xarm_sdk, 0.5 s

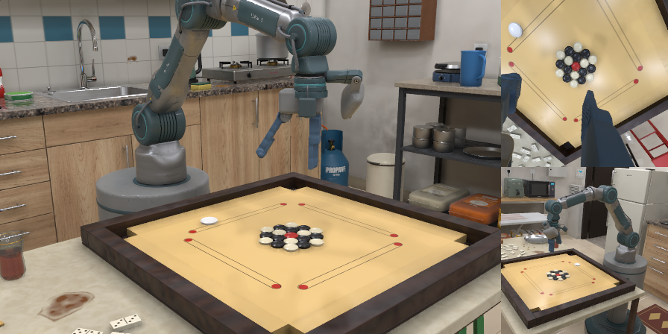R 553 -353 948, 0 -1 -100, 100 6 0, 90. Base. Camera 752 -1373 1214, -29 92 -26, 95 30 -2
arm.set_servo_cartesian([552.6, -352.7, 947.5, -179.9, 0.4, 93.3])
arm.set_gripper_position(850)
base.move(0.0, 0.0, 0.0)

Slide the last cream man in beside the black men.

finish()
